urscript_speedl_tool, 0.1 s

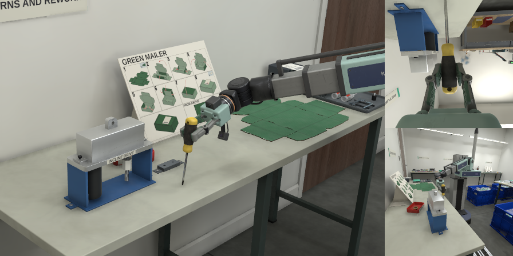R 26 643 1547, -65 33 -69, 73 0 -69, 32. Camera 1581, 2 38 93, 100 -5 0

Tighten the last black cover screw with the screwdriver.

speedl(in_tool([0.000, -0.006, -0.005, 0.02, 0.94, -0.04]), a=5)
rq_move(182)
